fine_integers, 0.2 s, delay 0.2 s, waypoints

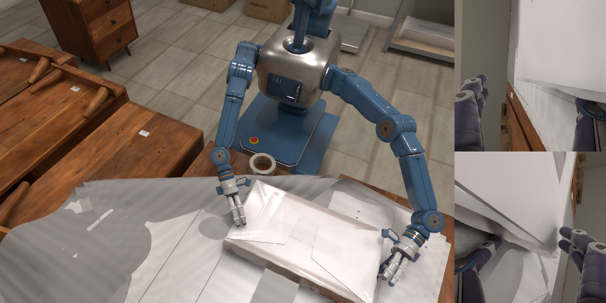R 767 85 70, 56 61 -56, 44 35 83, 89, tips 0 -54 145, 12 53 147, -12 53 147. L 741 566 88, 88 -31 -35, -37 -1 -93, 126, tips 0 75 146, 12 -74 147, -12 -74 147. Camera 1233 292 1056, -56 -30 -77, -47 88 0
76663,8456,7003,10214,23200,12788,8931,0,-5378,14533,1152,5263,14666,-1152,5263,14666,74076,56624,8770,-13800,16930,-12904,12610,0,7464,14557,1151,-7408,14654,-1152,-7407,14654

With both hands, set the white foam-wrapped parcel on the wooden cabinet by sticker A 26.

76490,9647,7031,10205,23193,12815,9051,0,-5457,14522,1151,5363,14652,-1151,5362,14652,74240,55207,8812,-13684,17046,-13124,12610,0,7449,14582,1151,-7409,14653,-1151,-7409,14653
